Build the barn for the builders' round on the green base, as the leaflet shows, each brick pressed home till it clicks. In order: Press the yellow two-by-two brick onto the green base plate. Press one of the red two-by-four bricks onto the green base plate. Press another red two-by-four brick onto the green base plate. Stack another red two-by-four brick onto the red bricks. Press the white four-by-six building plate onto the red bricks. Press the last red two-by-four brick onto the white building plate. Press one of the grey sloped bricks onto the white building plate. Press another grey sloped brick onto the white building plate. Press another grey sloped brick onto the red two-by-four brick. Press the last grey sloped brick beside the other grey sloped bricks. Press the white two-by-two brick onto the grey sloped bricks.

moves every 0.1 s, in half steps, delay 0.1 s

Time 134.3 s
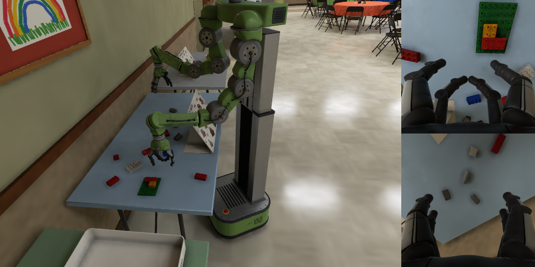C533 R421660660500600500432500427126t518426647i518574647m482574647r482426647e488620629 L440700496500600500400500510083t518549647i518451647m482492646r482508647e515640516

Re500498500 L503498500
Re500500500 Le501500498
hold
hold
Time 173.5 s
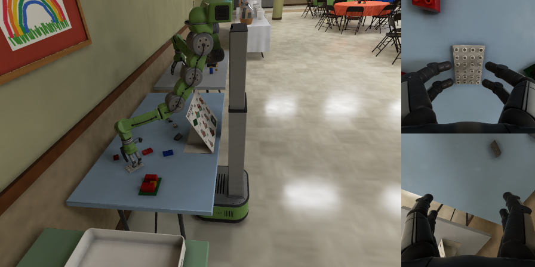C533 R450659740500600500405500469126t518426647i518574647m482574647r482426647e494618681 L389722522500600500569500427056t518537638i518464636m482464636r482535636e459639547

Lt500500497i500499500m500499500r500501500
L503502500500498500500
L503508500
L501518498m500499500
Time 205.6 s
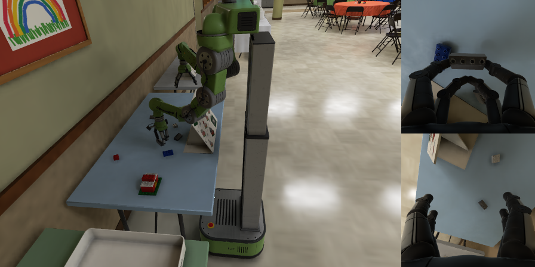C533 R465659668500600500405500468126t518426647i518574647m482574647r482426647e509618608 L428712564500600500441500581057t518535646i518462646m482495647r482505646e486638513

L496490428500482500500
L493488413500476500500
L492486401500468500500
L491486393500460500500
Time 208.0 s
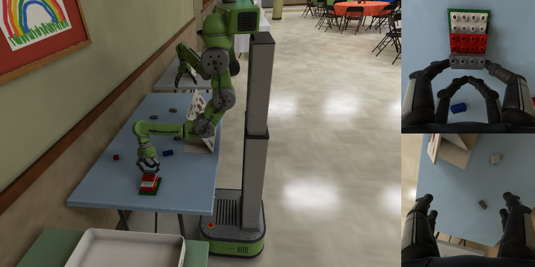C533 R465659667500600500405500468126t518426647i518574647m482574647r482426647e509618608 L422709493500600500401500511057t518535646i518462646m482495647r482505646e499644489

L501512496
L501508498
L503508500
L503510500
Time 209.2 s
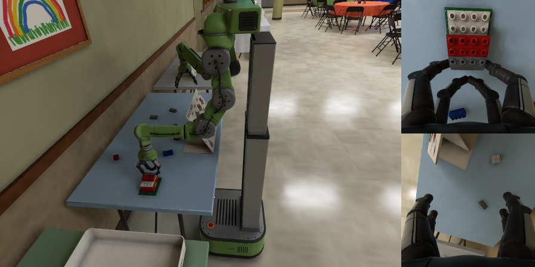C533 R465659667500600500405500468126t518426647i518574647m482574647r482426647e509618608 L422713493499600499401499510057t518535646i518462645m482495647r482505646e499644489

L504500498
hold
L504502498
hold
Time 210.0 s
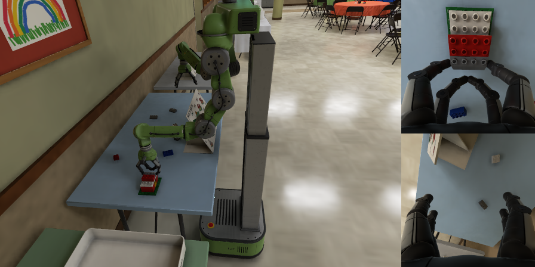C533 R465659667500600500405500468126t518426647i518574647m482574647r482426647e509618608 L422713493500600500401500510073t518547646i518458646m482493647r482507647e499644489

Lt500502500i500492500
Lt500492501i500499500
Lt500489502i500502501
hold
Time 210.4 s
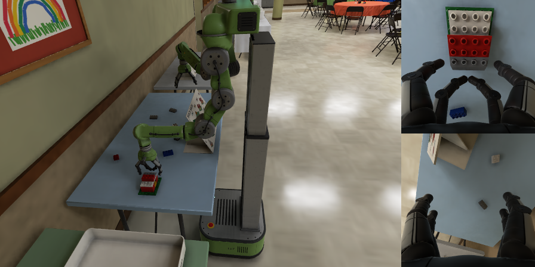C533 R465659667500600500405500468126t518426647i518574647m482574647r482426647e509618608 L422713493500600500401500510089t518554646i518448646m482492647r482508646e499644489

hold
hold
L502476501
L504452508500502500500
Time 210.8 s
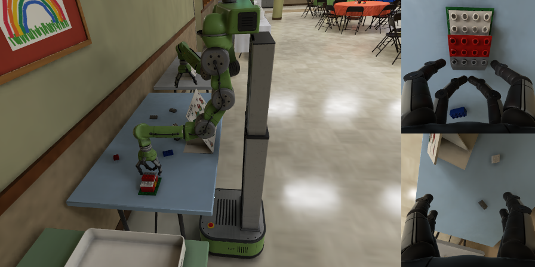C533 R465659667500600500405500468126t518426647i518574647m482574647r482426647e509618608 L422713493500600500401500510083t518549647i518450647m482492647r482508646e499644489

L509448533500512500500
L517452562500522500500
L523472587500534500500
L526494602501542498500
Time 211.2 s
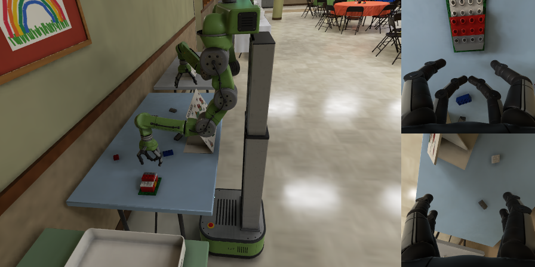C533 R465659667500600500405500468126t518426647i518574647m482574647r482426647e509618608 L424702503499600500403499522083t518549647i518451647m482492647r482508646e501643490

L525508610501548498500
L527514611501552498500
L528516609501554498500
L528516609503556500500
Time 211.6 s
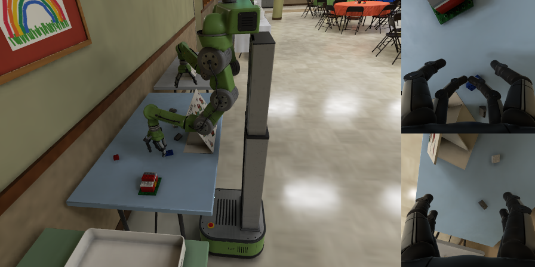C533 R465659667500600500405500468126t518426647i518574647m482574647r482426647e509618608 L430704527500600499418501557083t518549647i518451647m482492647r482508646e500643494

L528518609503558500500
L527516611503558500500
L527516611503558500500
L528516609503556500500
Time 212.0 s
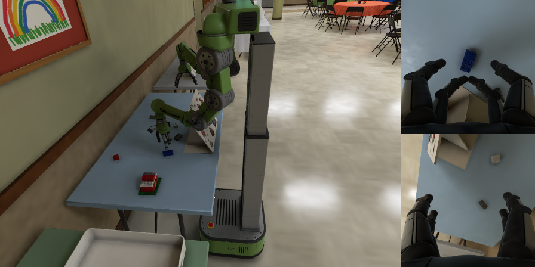C533 R465659667500600500405500468126t518426647i518574647m482574647r482426647e509618608 L436708551500600498450502586083t518549647i518451647m482492647r482508646e496642502

L526516608503554500500
L525516607503552500500
L525516600503544500500
L524514591504538501500
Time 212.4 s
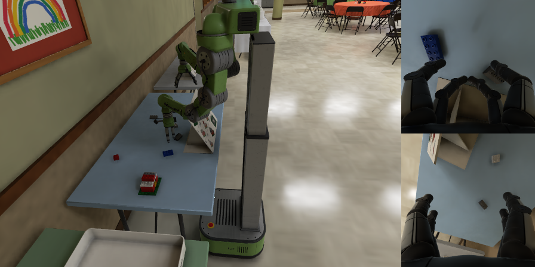C533 R465659667500600500405500468126t518426647i518574647m482574647r482426647e509618608 L441712576501600498488502599083t518549647i518451647m482492647r482508646e490638515

L520512577504530501500
L516514564503522500500
L511516544503516500500
L507514526502510501500
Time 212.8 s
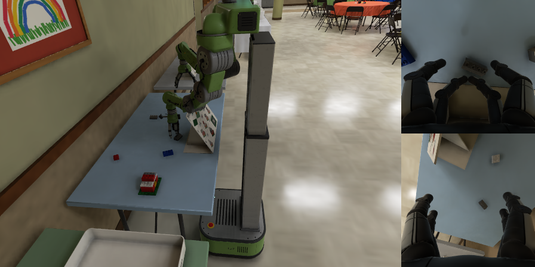C533 R465659667500600500405500468126t518426647i518574647m482574647r482426647e509618608 L445715592500600499509501600083t518549647i518451647m482492647r482508646e486632529

L504508511502506501500
hold
hold
L501498498
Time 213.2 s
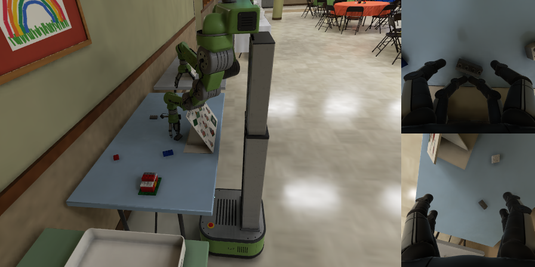C533 R465659667500600500405500468126t518426647i518574647m482574647r482426647e509618608 L446717594500600499513501599083t518549647i518451647m482492647r482508646e485630533

L501502498
L501514498
L500526497503498500500
L500524497
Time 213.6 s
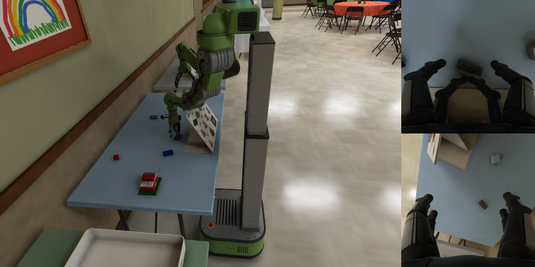C533 R465659667500600500405500468126t518426647i518574647m482574647r482426647e509618608 L446720595500600499512501599083t518549647i518451647m482492647r482508646e485630533

L500516497
L489510494r500501501
L474510487r500504503
L463510483
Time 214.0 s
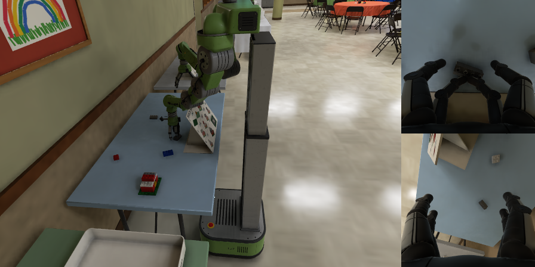C533 R465659667500600500405500468126t518426647i518574647m482574647r482426647e509618608 L444722595500600501512499599083t518549647i518451647m482492647r482506645e483629534

L458510479
L461510482m500501499
L471508482m500502499r500505503
L486502486
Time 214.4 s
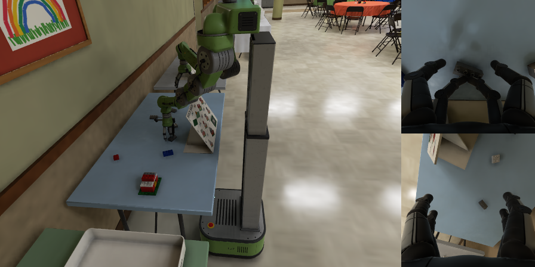C533 R465659667500600500405500468126t518426647i518574647m482574647r482426647e509618608 L435722592501600501512499599083t518549647i518451647m482491647r482506645e477625536

L500492490m500501500r500506503
L515480491r500506503
L525468494r500504502
L522476495r500499500
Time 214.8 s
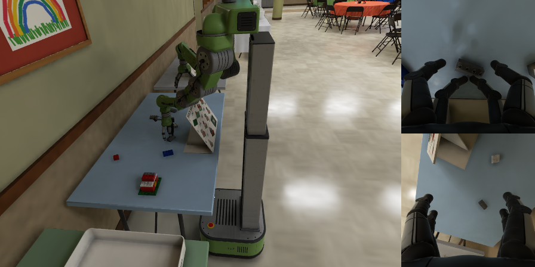C533 R465659667500600500405500468126t518426647i518574647m482574647r482426647e509618608 L435719591500600501511499599083t518549647i518451647m482492646r482512648e478627534

Lr500497499
Lr500496498
hold
L501498498500504500500
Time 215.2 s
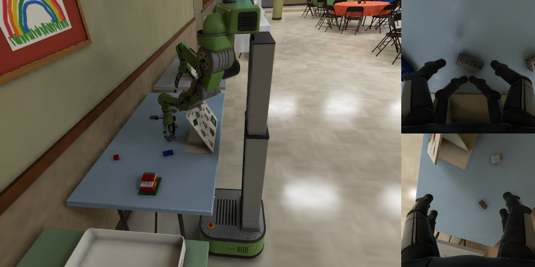C533 R465659667500600500405500468126t518426647i518574647m482574647r482426647e509618608 L437717591500600500512500599083t518549647i518451647m482492646r482509647e481629531

L512498494500524500500
L523498490500542500500
L523504490500546500500
L515510494500540500500
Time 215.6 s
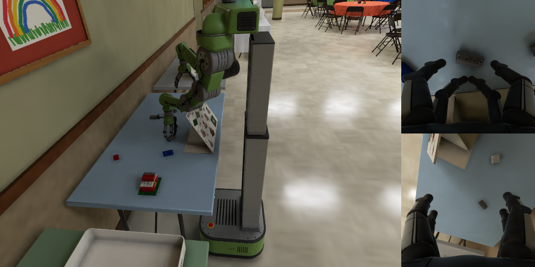C533 R465659667500600500405500468126t518426647i518574647m482574647r482426647e509618608 L440717590500600500532500595083t518549647i518451647m482492646r482508647e483631530

L508508496500524500500
hold
hold
hold
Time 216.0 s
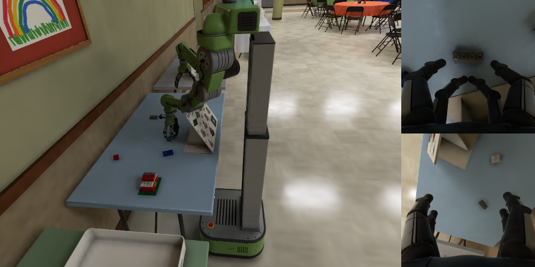C533 R465659667500600500405500468126t518426647i518574647m482574647r482426647e509618608 L441719590500600500546500589083t518549647i518451647m482492646r482508647e484631529

hold
hold
hold
hold
hold
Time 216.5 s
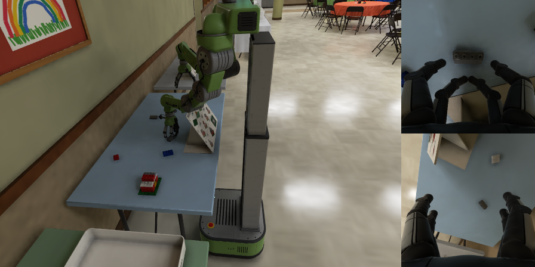C533 R465659667500600500405500468126t518426647i518574647m482574647r482426647e509618608 L441719589500600500546500589083t518549647i518451647m482492646r482508647e484631529

L501512498t500494500i500505500m500504500r500496500
L503526500
L504530498t500494500i500505500m500503500r500496500
L501526498t500495500i500505500
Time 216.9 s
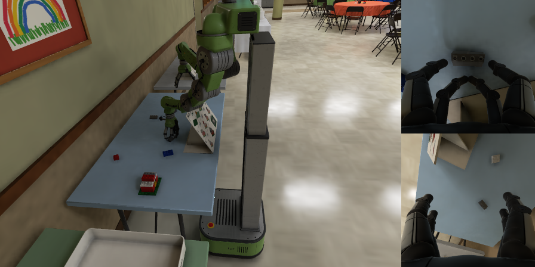C533 R465659667500600500405500468126t518426647i518574647m482574647r482426647e509618608 L442723590500600500546500589074t518544647i518454647m482494647r482507648e483631531

L501514498t500495500i500505500
Lt500495500i500505500
Lt500495500i500505500
Lt500495500i500505500
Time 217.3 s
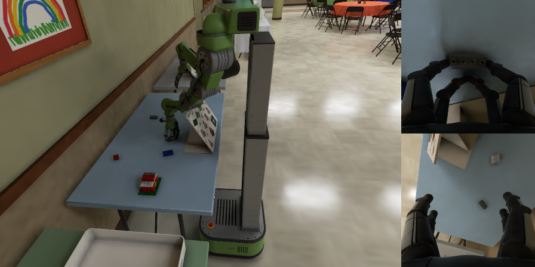C533 R465659667500600500405500468126t518426647i518574647m482574647r482426647e509618608 L442725590500600500546500589063t518538647i518460647m482493648r482507648e482630532

Lt500496499i500506499m500508496r500491496
Lt500486497i500521496m500521489r500478488
Lt500477494i500534491m500532480r500468479
Lt500473492i500538488m500535476r500465475
L501496496t500473492i500538488m500535476r500464475
L500480490500496500500r500464476
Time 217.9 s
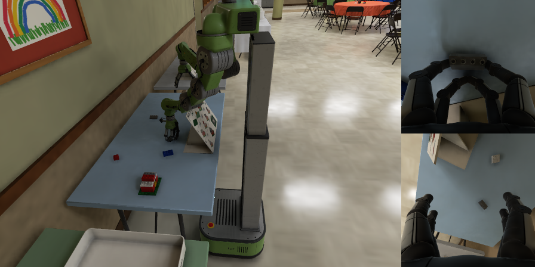C533 R465659667500600500405500468126t518426647i518574647m482574647r482426647e509618608 L442725590500600500546500589057t518535646i518462646m482495646r482505647e482630532

L497464478500486500500
L493460451500462500500
L489466427500438500500
L488474419500426500500
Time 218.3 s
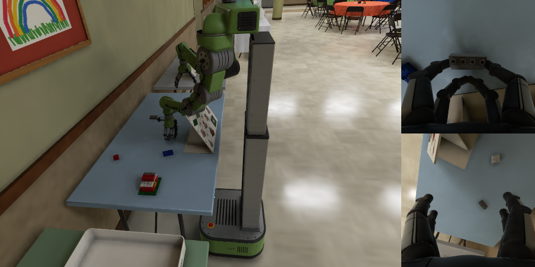C533 R465659667500600500405500468126t518426647i518574647m482574647r482426647e509618608 L440718582500600500527500596057t518535646i518462646m482495646r482505647e485634525

L487478418500420500500
L487484420498416499500
L489488424498416499500
L489488427497418500500
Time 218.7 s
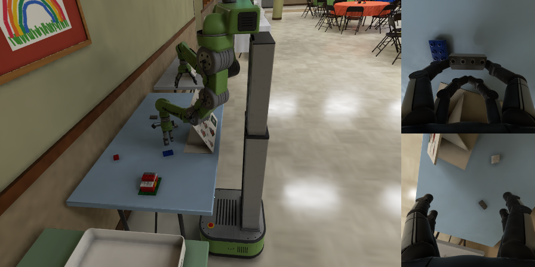C533 R465659667500600500405500468126t518426647i518574647m482574647r482426647e509618608 L437714565500600501467499594057t518535646i518462646m482495647r482505647e491640511

L488488429497416500500
L490488433498416499500
L491490434498418499500
L490490436500418500500
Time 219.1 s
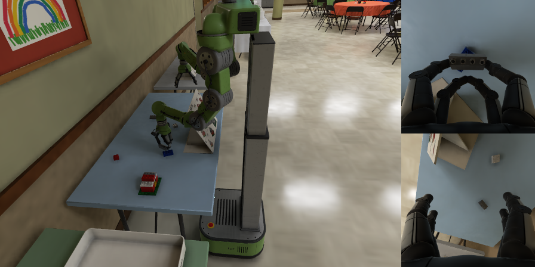C533 R465659667500600500405500468126t518426647i518574647m482574647r482426647e509618608 L434712550500600501417500556057t518535646i518462646m482495647r482505647e495642503

L489488437500418500500
L490488438498418499500
L490490438497418500500
L489490440497418500500
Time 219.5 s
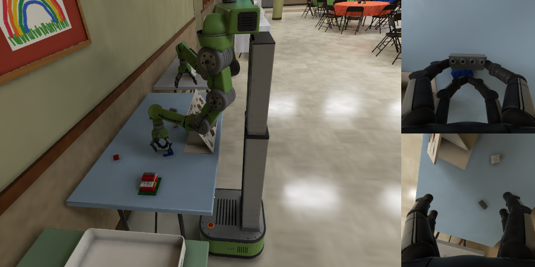C533 R465659667500600500405500468126t518426647i518574647m482574647r482426647e509618608 L432709536500600501400500495057t518535646i518462646m482495647r482505647e498644497

L492490440498420499500
L492490440500418500500
L492490440500418500500
L490490438500418500500
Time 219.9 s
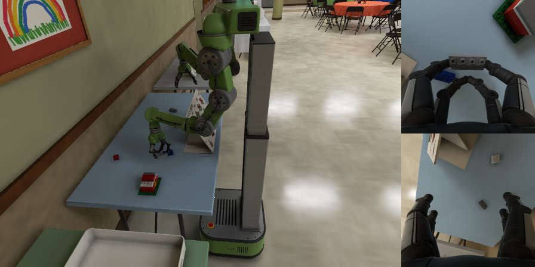C533 R465659667500600500405500468126t518426647i518574647m482574647r482426647e509618608 L430707523500600501422500437057t518535646i518462646m482495647r482505647e501645493

L489490440498418499500
L490490438498418499500
L490490438500420500500
L492490437500418500500
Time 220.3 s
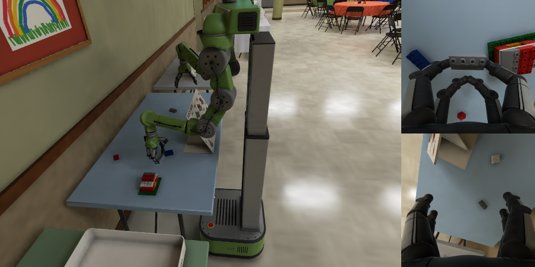C533 R465659667500600500405500468126t518426647i518574647m482574647r482426647e509618608 L427705510500600501474501403057t518535646i518462646m482495647r482505647e502645491

L490488436498418499500
L488488434497418500500
L490488433497418500500
L488488429500418500500
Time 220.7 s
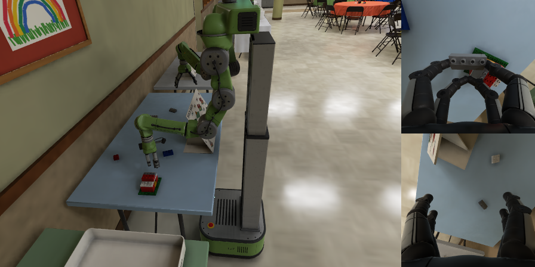C533 R465659667500600500405500468126t518426647i518574647m482574647r482426647e509618608 L425703495500600500537500407057t518535646i518462646m482495647r482505647e502645490

L487488426500418500500
L487490423498420499500
L486494422498422499500
L489504424500428500500
